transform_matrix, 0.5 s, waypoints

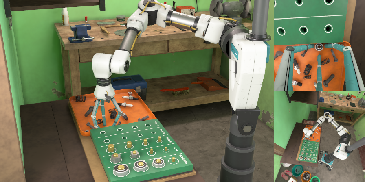R 573 -43 28, 0 0 -100, 97 -23 0, 45, tips 0 -29 200, 25 14 199, -25 14 199. Base. Camera 401 1334 825, 3 -91 -41, -100 -3 -1
matrix: 0.232 0.973 -0.002 0.573 0.973 -0.232 -0.004 -0.043 -0.004 -0.001 -1.000 0.028; gripper: 0.045; thumb: 0.000 -0.029 0.200; index: 0.025 0.014 0.199; middle: -0.025 0.014 0.199
base: 0.000 0.000 0.000

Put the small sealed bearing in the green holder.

matrix: 0.232 0.973 -0.001 0.573 0.973 -0.232 -0.003 -0.043 -0.003 0.000 -1.000 0.027; gripper: 0.029; thumb: 0.000 -0.021 0.200; index: 0.019 0.011 0.199; middle: -0.019 0.011 0.199
